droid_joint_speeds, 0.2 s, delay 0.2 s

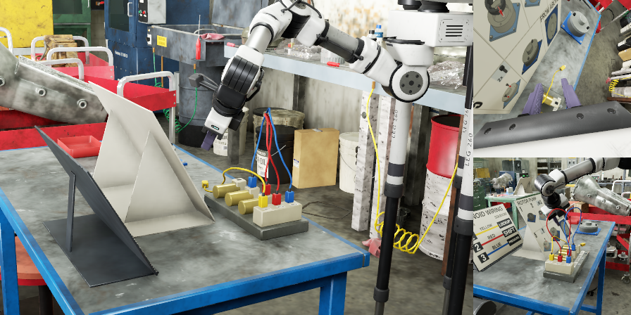R joints 19 119 -116 84 -83 103 90, 796 33 171, 3 -66 -75, -59 -62 52, 36. Torso joints 683. Base. Camera 1314 1380 527, -38 -88 -27, -92 39 3

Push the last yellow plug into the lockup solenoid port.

[0.44, -0.30, 0.07, 0.30, -0.32, 0.00, 1.51, 0.67, 0.003, 0.000, 0.000, 0.00]
